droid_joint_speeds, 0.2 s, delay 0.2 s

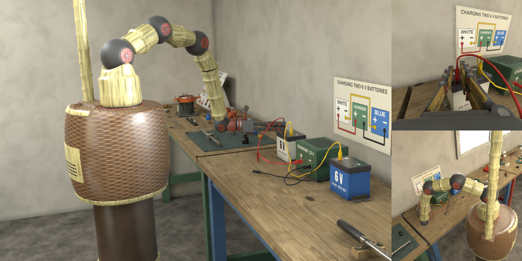R joints -12 67 29 69 -125 79 -13, 796 -68 151, 74 -67 -5, -67 -74 4, 19. Torso joints 429. Base. Camera -697 -1695 643, 52 83 -22, 84 -54 -6

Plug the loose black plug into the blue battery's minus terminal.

[0.00, 0.00, 0.00, 0.00, 0.00, 0.00, 0.00, 0.76, 0.000, 0.000, 0.000, 0.00]
